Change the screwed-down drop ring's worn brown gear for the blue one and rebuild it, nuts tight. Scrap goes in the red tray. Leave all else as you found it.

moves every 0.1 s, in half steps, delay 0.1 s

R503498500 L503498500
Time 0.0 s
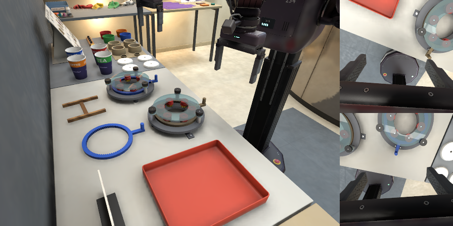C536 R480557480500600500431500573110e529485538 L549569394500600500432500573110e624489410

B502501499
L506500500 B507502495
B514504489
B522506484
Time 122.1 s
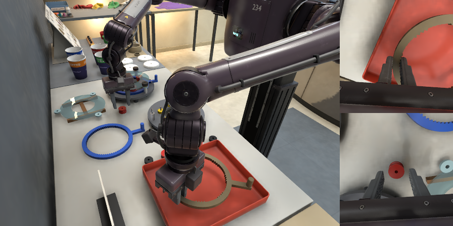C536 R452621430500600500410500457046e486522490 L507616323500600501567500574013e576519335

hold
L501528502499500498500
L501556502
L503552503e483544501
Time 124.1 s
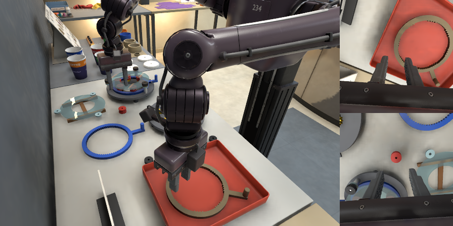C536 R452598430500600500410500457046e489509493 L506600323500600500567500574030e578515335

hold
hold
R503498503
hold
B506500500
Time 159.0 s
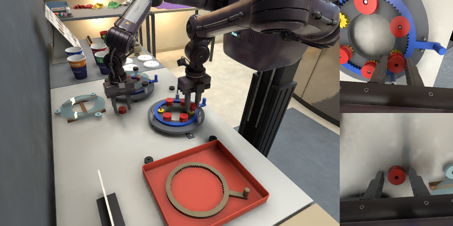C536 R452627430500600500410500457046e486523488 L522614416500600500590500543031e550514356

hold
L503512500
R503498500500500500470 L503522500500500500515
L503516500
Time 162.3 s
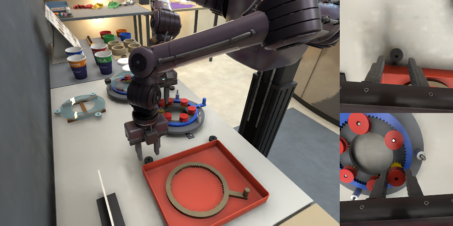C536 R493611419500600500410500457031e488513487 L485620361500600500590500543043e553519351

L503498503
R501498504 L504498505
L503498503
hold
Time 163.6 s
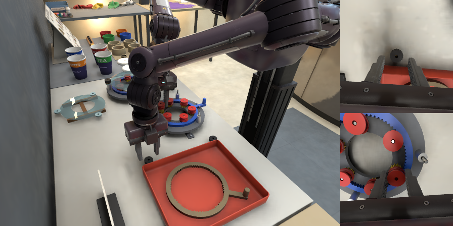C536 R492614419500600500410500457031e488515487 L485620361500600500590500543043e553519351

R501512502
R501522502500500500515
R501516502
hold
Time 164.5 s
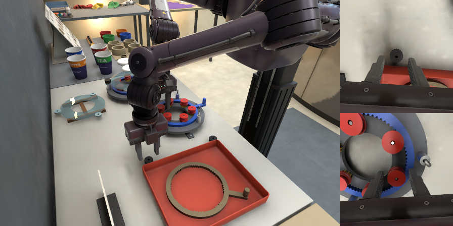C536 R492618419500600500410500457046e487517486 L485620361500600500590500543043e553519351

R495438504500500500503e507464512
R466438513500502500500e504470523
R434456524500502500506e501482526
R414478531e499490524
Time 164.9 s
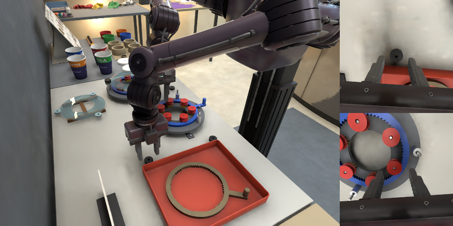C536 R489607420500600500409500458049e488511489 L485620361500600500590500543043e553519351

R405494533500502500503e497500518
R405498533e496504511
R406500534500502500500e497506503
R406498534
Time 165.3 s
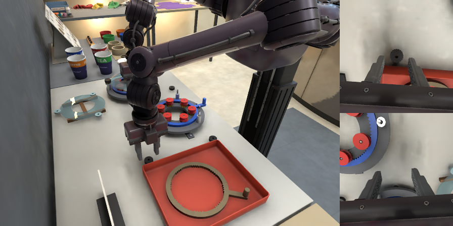C536 R469605426500600500409500459055e488510494 L485620361500600500590500543043e553519351

R405498533
R405498533500502500500
R406500532500502500503
R406502532
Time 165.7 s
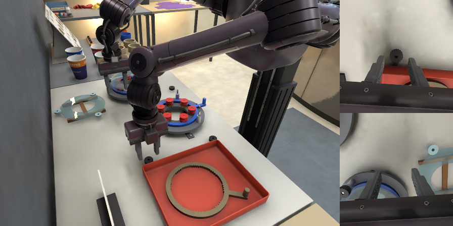C536 R447605434501600500408501460055e487512493 L485620361500600500590500543043e553519351

R411504531500502503500
R437506522
R466510513
R490508506
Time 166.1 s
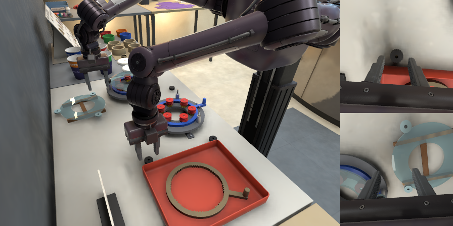C536 R428606440501600500408500461058e487518485 L485620361500600500590500543043e553519351

hold
hold
hold
hold
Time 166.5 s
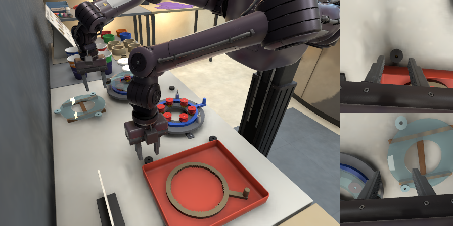C536 R426607440500600500408500461058e487519483 L485620361500600500590500543043e553519350

R505500503
hold
hold
R507498502
hold
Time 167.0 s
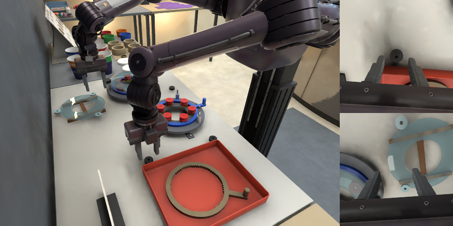C536 R426607441500600500408500461058e487519484 L485620361500600500590500543043e553519351

hold
R504530502
R506560500
R506570500e499562480
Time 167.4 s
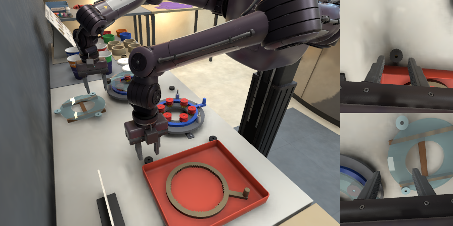C536 R426612440500600500408500461058e487520484 L485620361500600500590500543043e553519351

R503564500e502566477
R504550502e503550479
R505532503e504530483
R505514503e504520486
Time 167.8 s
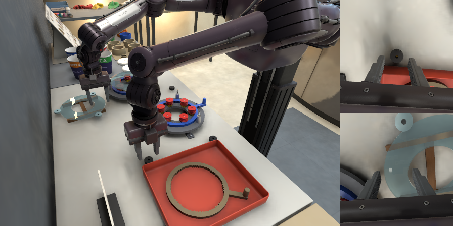C536 R426625440500600500408500461058e487531481 L485620361500600500590500543043e553519351

R505502503e504512489
Re504508489
R504498502500500500468
hold
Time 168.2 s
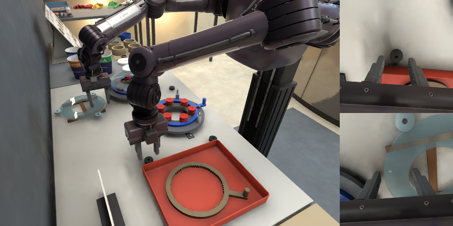C536 R426626440500600500408500461058e486533481 L485620361500600500590500543043e553519350

hold
hold
hold
hold
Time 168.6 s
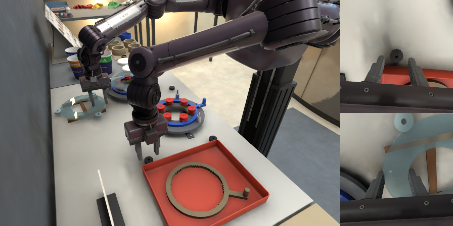C536 R426626440500600500408500461042e487533481 L485620361500600500590500543043e553519351

R505496503
R505484503
R505464503
R510432502
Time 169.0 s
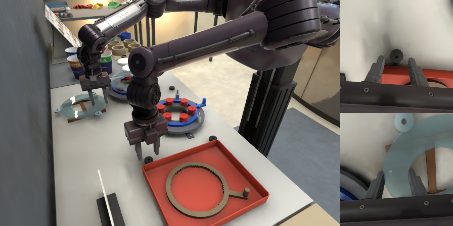C536 R426624440500600500408500461042e487532481 L485620361500600500590500543043e553519351

R520406502
R550414497
R580440493e500446550
R596468490
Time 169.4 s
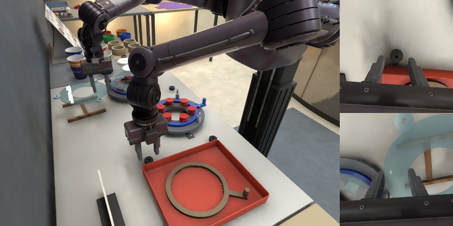C536 R433607439500600500408500461042e486521489 L485620361500600500590500543043e553519350

R605490488500498500500
R606498484e502484527
R608498482e505480512
R609498484e504488507
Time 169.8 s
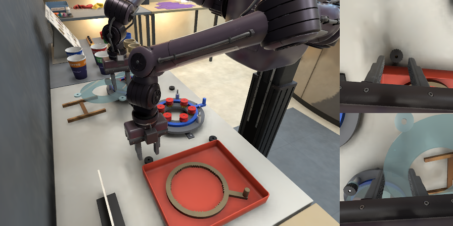C536 R456605436499600500408499460042e486514500 L485620361500600500590500543043e553519351

R609500484499498498500e501496504
R608498485
R608498485500498500500
R608500485e507484474
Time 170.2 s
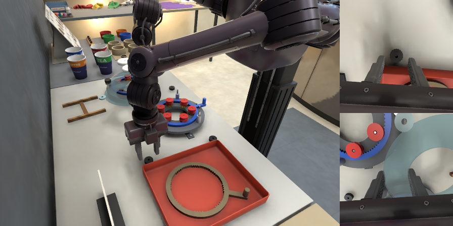C536 R480605432500600500409500459042e487511502 L485620361500600500590500543043e553519351

R606498484e510478465
R606498484502498499500e506490464
R608498485e503500461
R608500485499498498500e505504454
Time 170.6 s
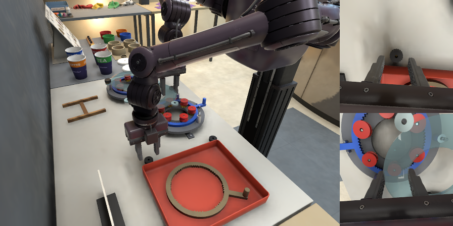C536 R504605428500600501409500458042e488508496 L485620361500600500590500543043e553519351

R601504486e507506450
R572510489
R540514495
R516510500
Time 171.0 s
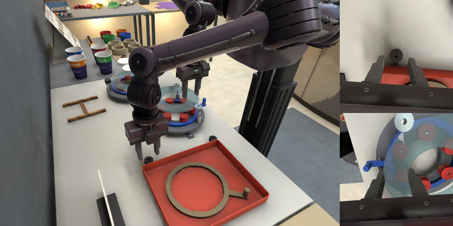C536 R522607425500600500410500457042e490509486 L485620361500600500590500543043e553519351

hold
hold
hold
hold
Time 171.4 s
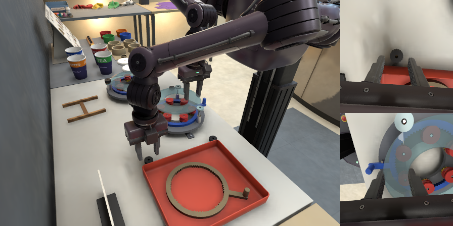C536 R523608425501600500409501458042e490510484 L485620361500600500590500543043e553519351

hold
R500498500500500503500
hold
R498498501
hold
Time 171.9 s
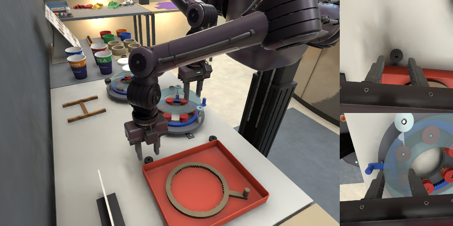C536 R523608425500600500409500458042e490510484 L485620361500600500590500543043e553519351

R501498502
hold
R501500502 L503508503
R501504502 L503524503
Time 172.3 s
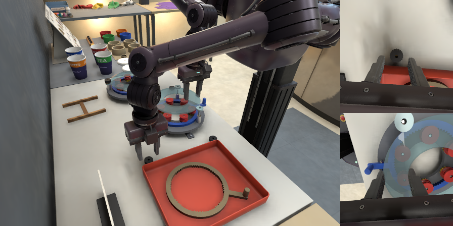C536 R523608425500600500409500458042e490510484 L485620361500600500590500543043e553519351

R500508500 L503532503
R500510500500498500500 L501532502
R501508502 L501522502
R503508503
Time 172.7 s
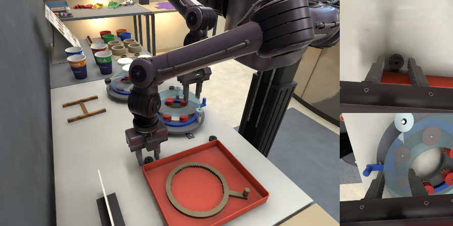C536 R523610424500600500410500457042e490511483 L485627361500600500590500543043e552523351

R503506503
L501498502
hold
hold
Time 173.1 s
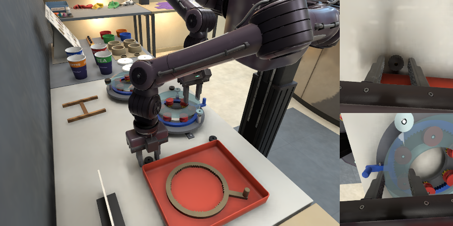C536 R523611425500600500410500457042e489512483 L485628361500600500590500543043e552524351

hold
R501512502
R501524502500500500515 L503498500500500500466
R501516502
L501498502
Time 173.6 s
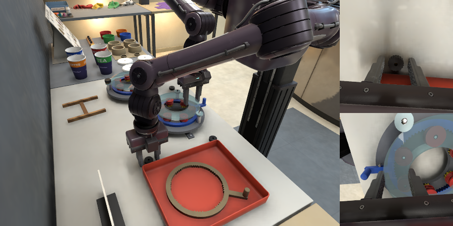C536 R523614425501600501410501457042e489514482 L485628361500600500590500543043e552524351

hold
R501498502498500501500
hold
R501496502 L501494502
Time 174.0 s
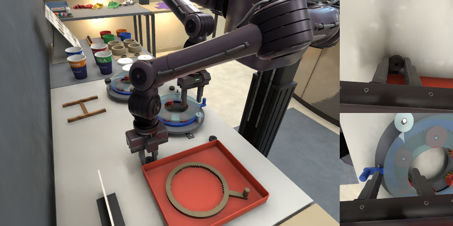C536 R523614425500600500410500457057e489514482 L485628361500600500590500543026e552524351

R501476502 L501474502
R501454507500500500496 L503450503500496500500
R491452536e499472545 L504426507500466500500
R480464566500500500492e493476576 L503410516500434500500
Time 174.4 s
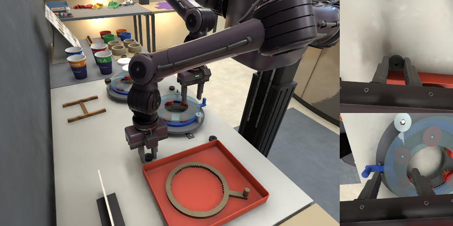C536 R522609425500600500410500457057e489512484 L485622361500600500590500544026e553521350

R471482584e490488594 L502420543499422498500
R469494591500500500489 L503442568499422498500e487476522
R468500592 L500470587500422500500e480472532
R469500591500500500497 L502490595502420499500e475492532
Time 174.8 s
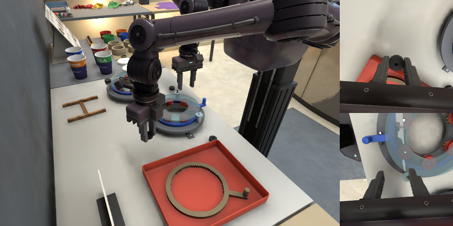C536 R517604442500600500410500457045e488508504 L485606369500600499553501585026e554515351

R471498590 L504498598502418499500e468500537
R471500590 L504500598500420500500e468502540
R471506590 L505500595500420500500e467514538
R473518583 L505502593500424500500e468520537
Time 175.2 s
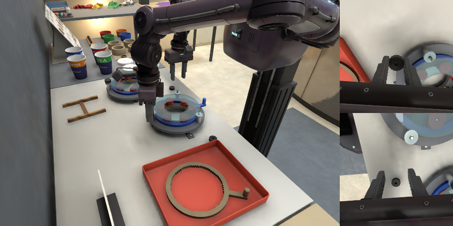C536 R509605462500600499410500457042e492511529 L485605391500600499494501600026e548513359

R479544562 L503504568501454502500
R487568540 L504506541
R494560518 L503502516
R501540504 L501500502
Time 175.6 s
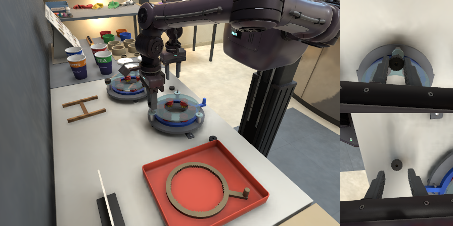C536 R504614477500600499410500457042e497520545 L485606407500600499459500591026e543516365

R504518499
hold
hold
hold
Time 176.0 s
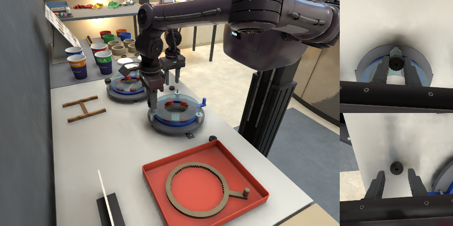C536 R504620477500600500410500457042e496522544 L485606407500600500459500591026e543516365

L504498499500498500500
hold
R503498497
R502498496
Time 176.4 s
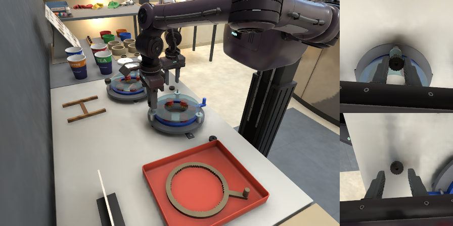C536 R504620477500600500410500457042e496522544 L485606407500600500459500591026e543516365

hold
hold
hold
R504498499 L502504499
L502510499
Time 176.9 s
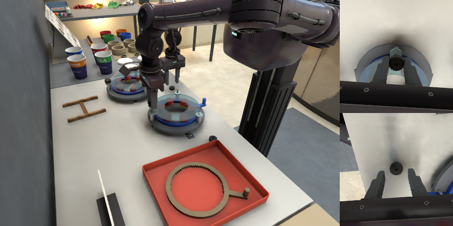C536 R504620477500600500410500457042e496522544 L485606407500600500459500591026e543516365

L503512500
L504512499
L503506497
hold
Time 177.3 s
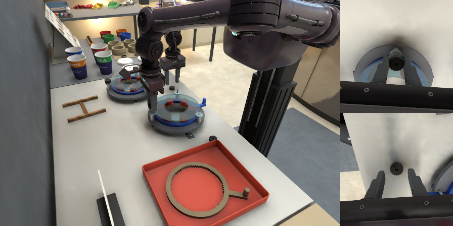C536 R504620477500600500410500457042e496522544 L485608407500600500459500591026e543518365

hold
hold
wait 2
L503498497
L505498496
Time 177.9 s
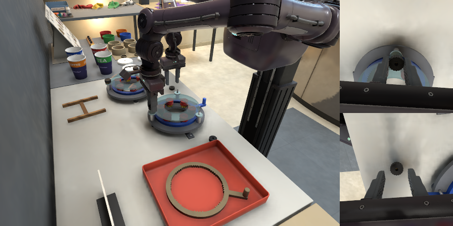C536 R504620477500600500410500457042e496522544 L485609407500600500459500591026e543518365

hold
hold
L503506497
L503512497500508500500
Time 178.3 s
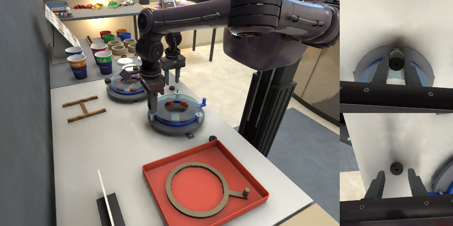C536 R504620477500600500410500457042e496522544 L485609407500600500459500591026e543518365

L504508499500548500500
L504502499500588500500e497478515
L505500496500604500500
L504500499498608501500
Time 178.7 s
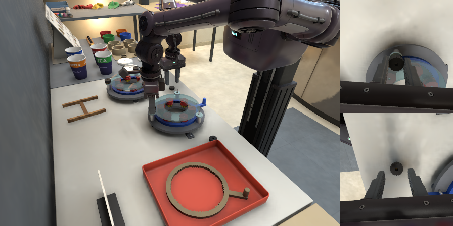C536 R504620477500600500410500457042e496522544 L485610407500600500503500600026e543516366

L504500499497608500500e498472520
L504500499500608500500
L504500499498608501500
L504500499498610501500e501470526
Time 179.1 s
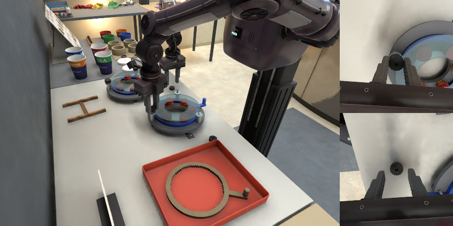C536 R504620477500600500410500457042e496522544 L485610407500600500576500565026e543510369

L504498499498610501500
L504498499498608501500
L504498499500608500500e499484517
L506498498500608500500e498496510
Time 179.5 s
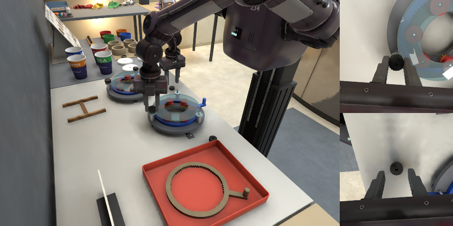C536 R504620477500600500410500457042e496522544 L485610407500600500599500486026e544504373

L506498498498608501500e498500504
L506498498500608500500e498500504
L506498498500608500500e497500505
L506498498500608500500e498500507
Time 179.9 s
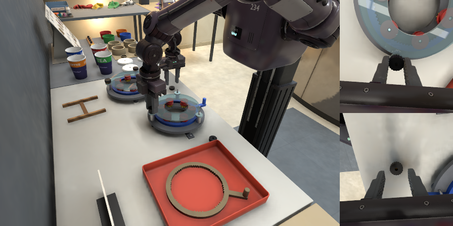C536 R504620477500600500410500457042e496522544 L485610407500600500556500417026e544503374

L506498498500608500500e498500504
L506498498500608500500e497504500
L506498498500608500500e497508497
L506498498500608500500e498502504
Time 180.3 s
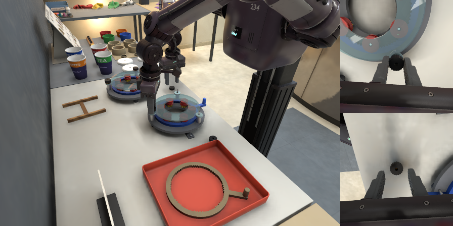C536 R504620477500600500410500457042e496522544 L485610407500600500476500403026e544502375

L506498498500608500500e498498507
L506498498500608500500e497504503
L506498498500608500500e496508498
L506498498500608500500e496508498
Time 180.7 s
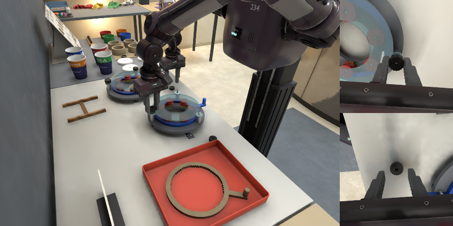C536 R504620477500600500410500457042e496522544 L485611407500600500412500452026e544502375

L505498496500608500500e497500505
L505498496500608500500e496500508
L505498496500608500500
L505498496500600500500
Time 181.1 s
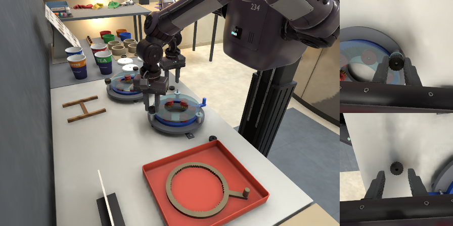C536 R504620477500600500410500457042e496522544 L485611407500600500406500533026e544502375

L505498496500562500500
L505498496500522500500
hold
hold
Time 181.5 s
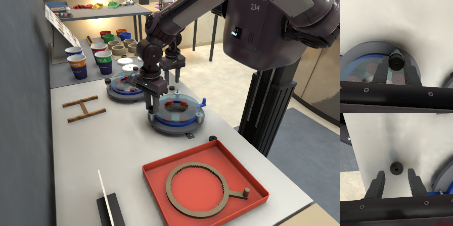C536 R504620477500600500410500457042e496522544 L485611407500600500426500567026e544499378

L505498496500498500510
hold
hold
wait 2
L501498502
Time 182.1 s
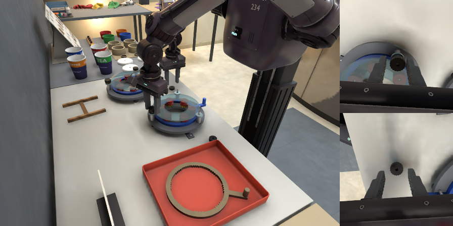C536 R504620477500600500410500457042e496522544 L486610406500600500425500567036e544499378

L501498502500492500500
L503498500498454501500
L503498500498412501500
L502498499501394502500
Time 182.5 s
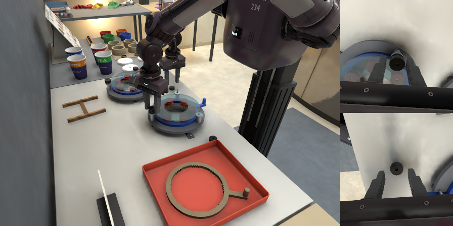C536 R504620477500600500410500457042e496522544 L485610407500600499416500554036e544500377

L503500497501392502500
L504500499500392500500
L503498500500392500500
L503498500500392500500
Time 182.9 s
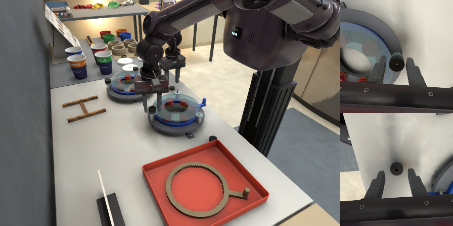C536 R504620477500600500410500457042e496522544 L485610407500600500403500475036e543506371

L503498500500392500500
L502500499500392500500
L503500497500392500500
L504498499500392500500
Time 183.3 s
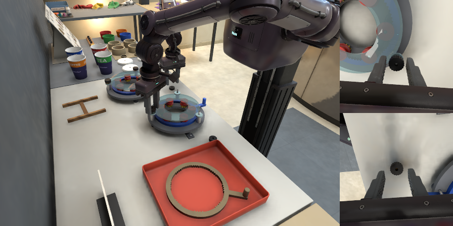C536 R504620477500600500410500457042e496522544 L485610407500600500454500411036e543513367

L503498500498392501500e497512500
L503500500498392501500e497500505
L503498500500392500500e497500505
L503498500500392500500e498500504
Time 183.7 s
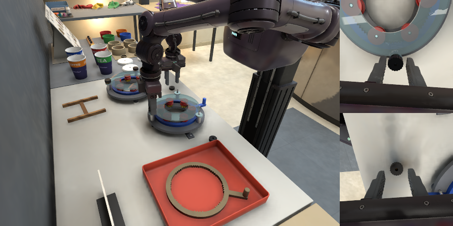C536 R504620477500600500410500457042e496522544 L485610407500600500535500406036e543517366

L504500499500392500500e498500504
L504498499500392500500e498498504
L502498499500392500500e498504501
L502498499500392500500e498504501
